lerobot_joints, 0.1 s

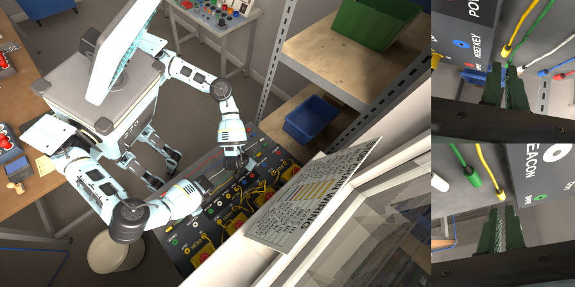R joints 115 19 -127 92 94 -100 7, 420 -255 64, -29 -67 -68, 91 -42 3, 7. L joints 109 4 -122 65 63 -91 -42, 609 176 61, 30 67 -68, -93 38 -3, 7. Torso joints 430. Base. Camera 645 -311 983, -23 44 -87, 90 44 -1
{"right_j1.pos": 115.0, "right_j2.pos": 19.5, "right_j3.pos": -127.4, "right_j4.pos": 92.4, "right_j5.pos": 93.7, "right_j6.pos": -99.9, "right_j7.pos": 7.2, "right_grip.pos": 7, "left_j1.pos": 108.7, "left_j2.pos": 4.1, "left_j3.pos": -121.5, "left_j4.pos": 64.9, "left_j5.pos": 62.9, "left_j6.pos": -91.0, "left_j7.pos": -41.7, "left_grip.pos": 7, "t1.pos": 429.8, "forward.pos": 0.0, "left.pos": 0.0, "turn_left.pos": 0.0}

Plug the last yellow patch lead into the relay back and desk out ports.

{"right_j1.pos": 113.1, "right_j2.pos": 18.1, "right_j3.pos": -128.6, "right_j4.pos": 90.4, "right_j5.pos": 93.0, "right_j6.pos": -100.8, "right_j7.pos": 4.9, "right_grip.pos": 8, "left_j1.pos": 107.5, "left_j2.pos": 2.5, "left_j3.pos": -123.4, "left_j4.pos": 63.5, "left_j5.pos": 61.4, "left_j6.pos": -91.8, "left_j7.pos": -42.8, "left_grip.pos": 8, "t1.pos": 429.9, "forward.pos": 0.1, "left.pos": 0.0, "turn_left.pos": 0.0}
